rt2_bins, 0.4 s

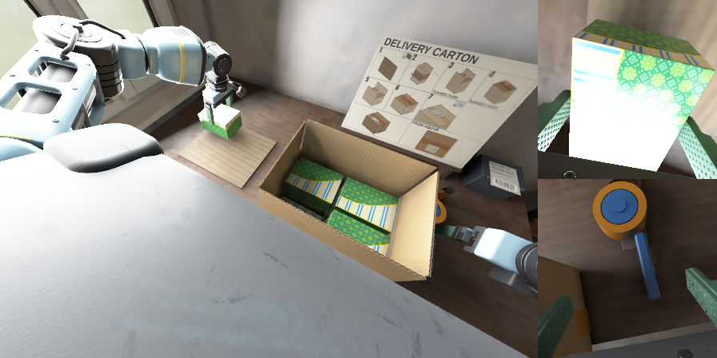R 423 -270 202, 50 -1 -87, -1 -100 0, 110. L 571 512 113, 0 21 -98, -100 -1 0, 100. Base. Head 31 57. Camera 146 36 574, 46 28 -84, 51 -86 0

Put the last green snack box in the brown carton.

0 128 128 128 128 128 128 0 82 103 170 128 129 128 36 128 128 128 128 128
